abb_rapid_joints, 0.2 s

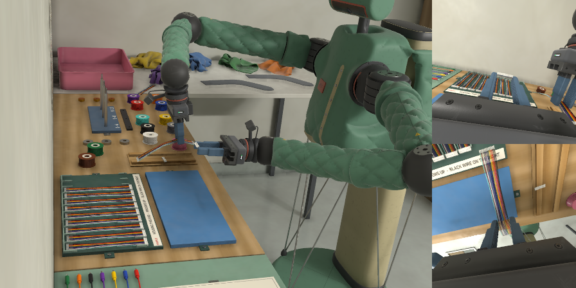R joints 99 13 -97 93 -75 85 -102, 718 155 924, -13 0 -99, -1 -100 0, 25. L joints 87 72 -109 138 -27 -70 106, 695 318 958, 100 1 7, 1 -100 -1, 32. Torso joints 553. Base. Camera 1076 1688 1545, -28 -89 -37, -96 26 9
T_ROB_R: MoveAbsJ [99.0,13.1,-97.5,92.6,-74.6,85.5,-101.8], vmax, fine, tool0;
T_ROB_R: g_MoveTo 25.0;
T_ROB_L: MoveAbsJ [87.1,72.2,-109.4,138.1,-27.3,-70.3,105.9], vmax, fine, tool0;
T_ROB_L: g_MoveTo 31.7;
Set_torso [553.0];
Set_base [0.0,0.0,0.0];

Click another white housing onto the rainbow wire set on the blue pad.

T_ROB_R: MoveAbsJ [99.9,14.4,-99.6,99.2,-81.4,81.4,-96.2], vmax, fine, tool0;
T_ROB_R: g_MoveTo 0.9;
T_ROB_L: MoveAbsJ [87.1,73.1,-109.4,137.8,-27.5,-69.3,106.2], vmax, fine, tool0;
T_ROB_L: g_MoveTo 0.0;
Set_base [-0.1,0.1,0.0];
